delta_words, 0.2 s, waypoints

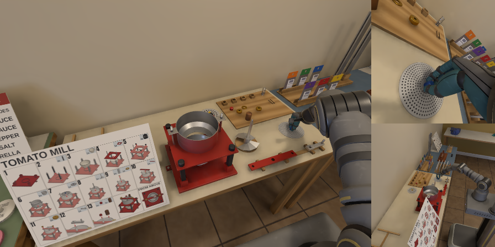R 472 612 596, 0 100 0, 21 0 98, 6, tips 13 30 105, 18 51 107, 3 47 105. Base. Camera 1409, -4 68 73, 100 6 0

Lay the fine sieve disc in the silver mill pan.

R left 10 up 50 close 6t499507498i500495499m500496498 B499499500
